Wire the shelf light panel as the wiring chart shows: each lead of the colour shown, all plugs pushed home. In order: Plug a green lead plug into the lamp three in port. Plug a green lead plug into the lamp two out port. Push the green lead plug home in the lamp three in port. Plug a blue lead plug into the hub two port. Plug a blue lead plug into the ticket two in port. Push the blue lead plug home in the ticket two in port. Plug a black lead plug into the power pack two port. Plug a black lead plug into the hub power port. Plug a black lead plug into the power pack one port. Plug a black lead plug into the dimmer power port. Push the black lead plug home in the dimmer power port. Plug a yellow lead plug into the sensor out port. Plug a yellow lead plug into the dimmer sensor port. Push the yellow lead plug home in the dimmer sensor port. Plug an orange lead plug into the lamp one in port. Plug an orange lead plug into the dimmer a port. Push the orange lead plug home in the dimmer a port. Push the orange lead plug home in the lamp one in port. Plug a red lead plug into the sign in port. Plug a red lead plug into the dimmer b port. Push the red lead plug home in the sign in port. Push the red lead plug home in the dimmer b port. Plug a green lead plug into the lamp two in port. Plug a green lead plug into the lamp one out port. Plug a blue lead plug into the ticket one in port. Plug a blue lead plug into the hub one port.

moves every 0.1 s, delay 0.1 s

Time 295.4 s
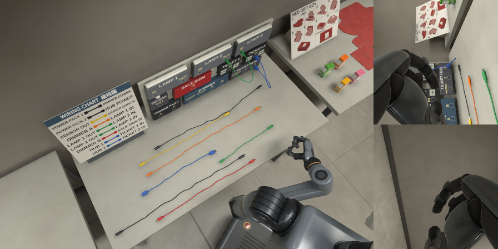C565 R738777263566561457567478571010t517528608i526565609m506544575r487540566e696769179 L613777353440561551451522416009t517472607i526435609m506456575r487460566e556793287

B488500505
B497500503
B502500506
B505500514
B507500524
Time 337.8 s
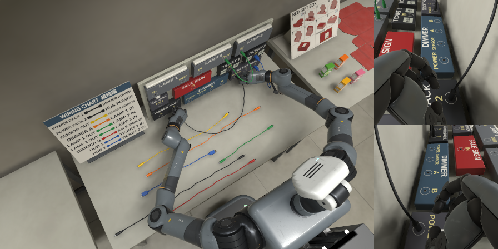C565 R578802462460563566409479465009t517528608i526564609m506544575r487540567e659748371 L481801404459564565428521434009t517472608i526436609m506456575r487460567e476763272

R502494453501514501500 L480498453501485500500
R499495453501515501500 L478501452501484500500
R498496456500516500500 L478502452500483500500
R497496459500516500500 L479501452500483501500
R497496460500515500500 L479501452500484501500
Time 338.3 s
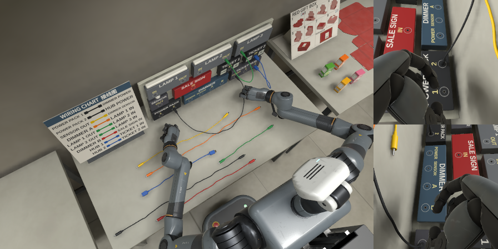C565 R579800438480563575403478492010t517528608i526565609m506544575r487540567e678752353 L469801378443564552449522417010t517472608i526435609m506456575r487460567e486776248

R496495461500515500500 L479501452500484501500
R495495463501516500500 L479501452500484501500
R495496464501516500500 L479502452500484500500
R495497465500516500500 L479502452500483500500
R494497465500516500500e487524483 L479501452500483501500
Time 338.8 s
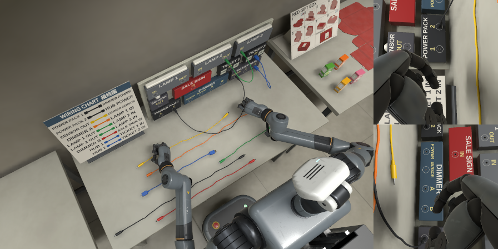C565 R578798417503562578405478521010t517528608i526565609m506544575r487540567e680764339 L457801351430563533475522406010t517472608i526435609m506456575r487460567e501781228

R494497466500516500500 L479501452500484501500
R494498466500516500500 L479502452500484501500e535503482
R493498467500515499500 L480502453500484501500e535503486
R493498467500515499500 L480502453499484501500
R493499467500516500500 L479501452499483500500
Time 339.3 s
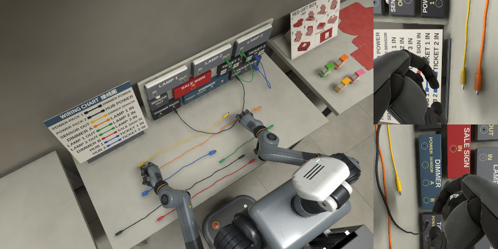C565 R575796398525562574415478547010t517528608i526565609m506544575r487540567e671778329 L446802324423562511504522403010t517472608i526435609m506456575r487460567e519783216

R493500467500516500500 L479501452500484500500
R492501468500516499500 L480501453500484501500
R492502468500516499500 L480501453499484501500
R493503468500516500500 L480502453499484501500
R493504468500516500500 L480502452500484501500
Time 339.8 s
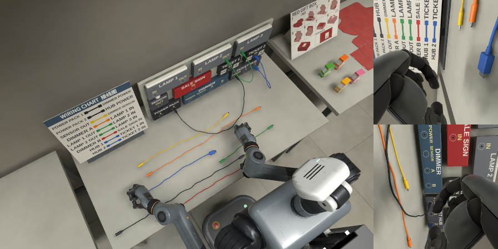C565 R572796379546562564433477571010t517528608i526565609m506544575r487540567e653789318 L434802296423562487533522408010t517472608i526435609m506456575r487460567e533782211

R493506467499515499500 L480501452500484501500
R493508467499515499500 L479501453499484500500
R493510467500515500500 L480501455499485500500
R494512471500514500500 L483501460500486501500
R496511476500511499500 L486500468500489501500
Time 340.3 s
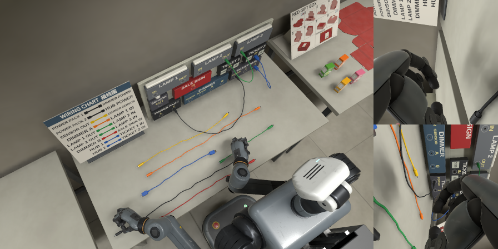C565 R569801360563561548456477587010t517528608i526565609m506544575r487540567e636793307 L423803269430562465558522422010t517472608i526435609m506456575r487460567e540782212

R498507487499506500500e490500495 L492500482499494500500
R500502496499502500500
hold
hold
hold
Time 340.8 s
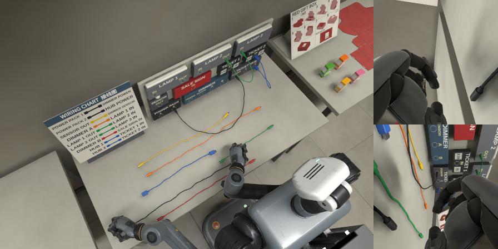C565 R568803355567561542463478590010t517528608i526565609m506544575r487540567e631794304 L421803262432561459564522426010t517472608i526435609m506456575r487460567e540783213

hold
L500499500
hold
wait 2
R502514500500498500500 L498512500500501500500e499499498
R503528501500497500500 L496525500500502500500e496497495
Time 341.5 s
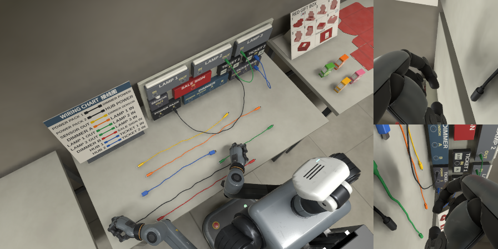C565 R568803355567561542463478590010t517528608i526565609m506544575r487540567e631794304 L421803262432561459564522426010t517472608i526435609m506456575r487460567e540783213

R503532501500498500500 L496530500500503500500e498499499
R503530500500498500500 L497528500e502503505
R502523500 L499522500e502504506
R500515500 L500514500e501502502
R500507500 L500507500
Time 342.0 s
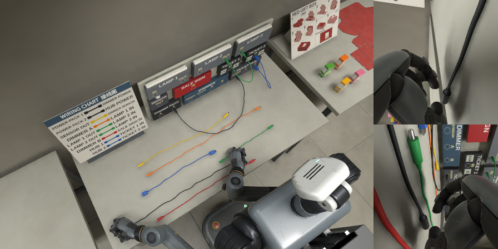C565 R570818355565561545459478589010t517528608i526565609m506544575r487540567e637793303 L419817263431561461562522424010t517472608i526435609m506456575r487460567e540783214

R500502500
hold
hold
hold
R501501501 L500502500e499499498
R501503501 L501505501e498499498
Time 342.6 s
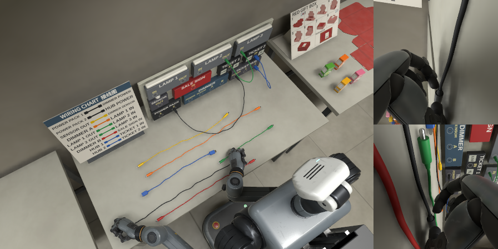C565 R570820355565561545459478589010t517528608i526565609m506544575r487540567e637793303 L419819263431561461562522424010t517472608i526435609m506456575r487460567e540783214

R501504501 L501504501e499499499
R500504500
R500503500
Li500500499
Rt502502500i500498500 Lt501497500i500503499
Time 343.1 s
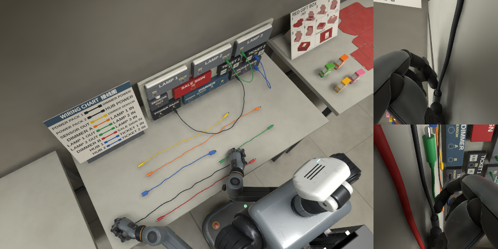C565 R570821355565561545459478589010t516528607i526565609m506544575r487540567e637793303 L419819263431561461562522424010t517472607i526435609m506456575r487460567e539783213

Rt502504500i500496500 Lt501495500i500505500
hold
Ri500495500 Li500505500
Li499505500
Rt500501500i499495500 Li500505500
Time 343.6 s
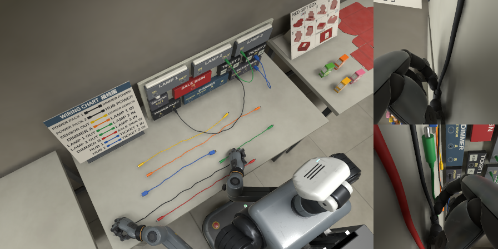C565 R570821355565561545459478589005t517532607i525561609m506544575r487540567e637793303 L419819263431561462562522424003t517468607i525439609m506456575r487460567e539783213

Rt500497500 Lt500498500i500505500
Ri499495500 Lt500497500i500505500
Lt500496500i500505500
Ri499495500 Lt500500499i500502499
Lt501498498i500504497m500500498r500500498
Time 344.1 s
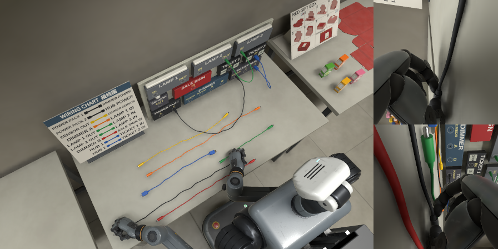C565 R570821356565561545459477589005t517529607i525557609m506544575r487540567e637793303 L419819263431561462561522424000t517466608i525443610m506456575r487460567e539783213

Ri499495500 Lt501495497i500506496m500500497r500500497
hold
Ri499495500 Lm500500497r500500497
Rt501502500i500498499r500500499 Lm500500497r500500497
Rt501505499i500497498m500500497r500500497 Lm500500497r500500497
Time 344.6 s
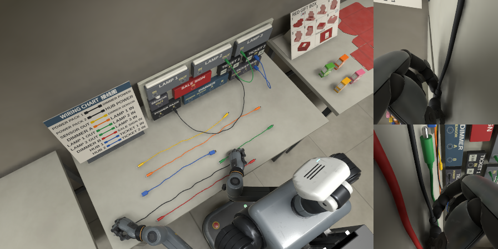C565 R570821356565561545459477589004t517529607i525554609m506544575r487540567e637793303 L419819263431561462562522424000t517466607i525443608m506456571r487460563e539783213

Rt501507498i500495497 Lt501495498m500500497r500500497
Rm500500497r500500497
Rt501506498i500494497m500500497r500500497 Lm500500497r500499497
Rm500500497r500500497
Rm500500497r500500497 Lm500500497r500499498
